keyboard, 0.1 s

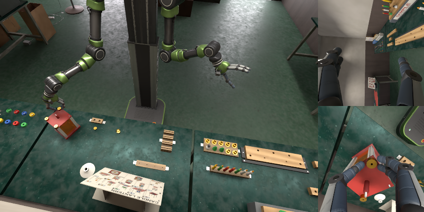R -702 989 675, 0 100 0, 88 0 47, 29, tips 0 -24 146, 12 22 147, -12 22 146. L 485 664 679, 78 14 -61, -11 99 9, 126, tips 0 75 145, 12 -74 147, -12 -74 147. Base. Camera 1176, 2 81 58, 100 -3 0

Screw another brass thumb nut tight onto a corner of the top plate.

R> x4 thumb 0 4 0 index 0 -3 0 middle 0 -2 0
